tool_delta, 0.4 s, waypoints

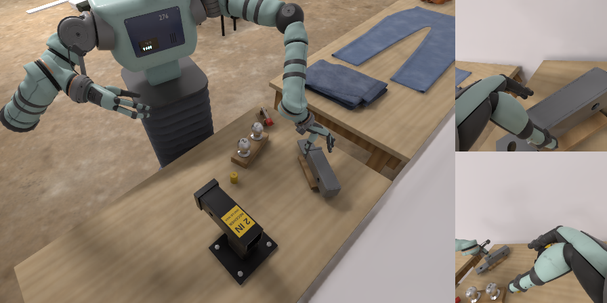R -236 385 487, 70 55 45, 55 -2 -83, 64, tips 13 4 107, 17 77 107, 3 84 106. L 288 673 547, 5 94 -33, -99 0 -15, 75, tips 13 6 104, 18 -81 107, 3 -84 105. Base. Camera 765, -3 77 64, 100 4 0

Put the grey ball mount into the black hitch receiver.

R500500500500500500504t500495498i500505498m500496500 L497500542500500500488t500492500i500498498m500508500
